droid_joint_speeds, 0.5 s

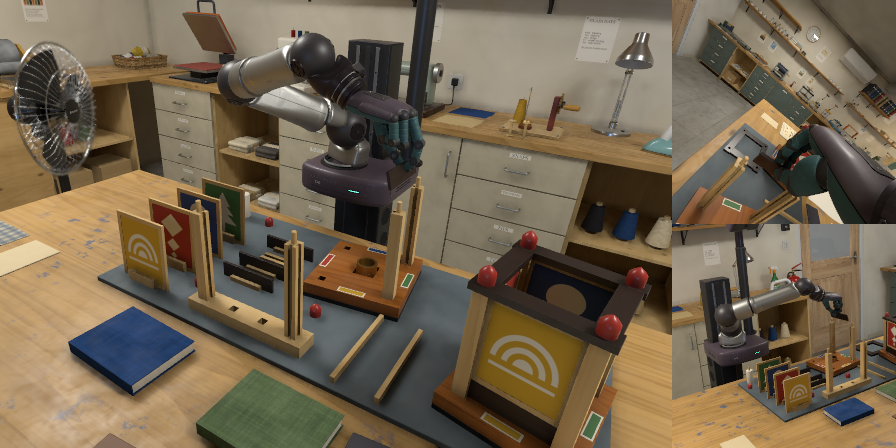R joints 24 67 103 82 -39 55 -35, 490 347 256, 1 35 -94, -4 94 35, 0, tips 15 41 124, 24 55 125, 7 55 125, -10 43 56, -22 41 51. Torso joints 615. Base. Camera 1188 608 493, -79 -44 -44, -50 86 5

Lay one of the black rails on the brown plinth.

[-0.04, 0.04, 0.01, -0.03, 0.02, 0.03, -0.08, 1.00, 0.000, 0.000, 0.000, 0.000, 0.000, 0.000, 0.000, 0.000, 0.000, 0.000, 0.000, 0.000, 0.000, 0.000, 0.000, 0.000, 0.000, 0.000, 0.000]
